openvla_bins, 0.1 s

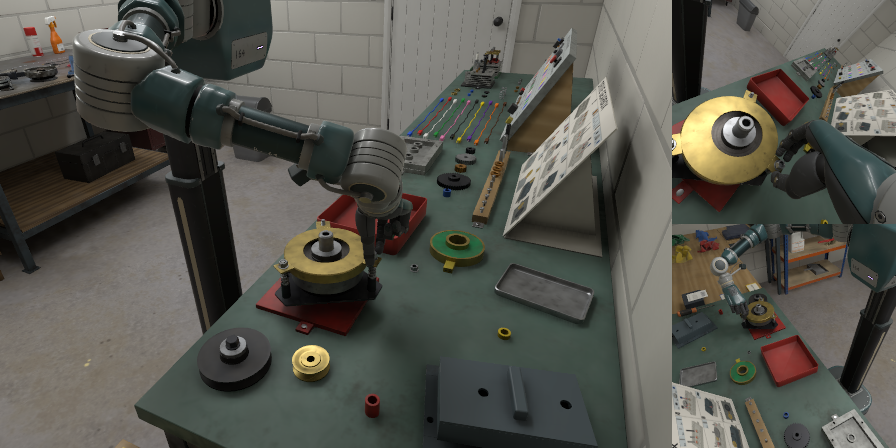R 59 45 733, 1 86 51, 25 -49 83, 21, tips 15 29 125, 23 65 125, 6 65 125, -10 41 65, -22 40 58. Base. Camera 534, -2 -86 -51

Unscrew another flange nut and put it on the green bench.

128 128 128 130 162 148 57 128 128 128 128 128 128 128 128 128 128 128 128 128 128 128 128 128 128
